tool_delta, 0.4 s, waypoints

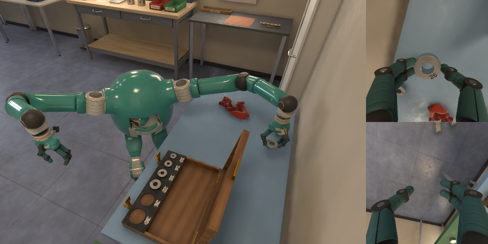R -534 767 603, 1 100 -1, 100 -1 -5, 53, tips 0 -36 145, 12 34 147, -12 35 146. L 426 794 725, 0 100 -1, -100 0 4, 48, tips 0 35 145, 12 -29 147, -12 -30 147. Base. Camera 931, 0 67 74, 100 0 0

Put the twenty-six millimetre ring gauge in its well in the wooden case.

R500500500500500500499t500500500i500500500m500500500 L490645505500500489485t500485497i500512497m500512497 B500500500
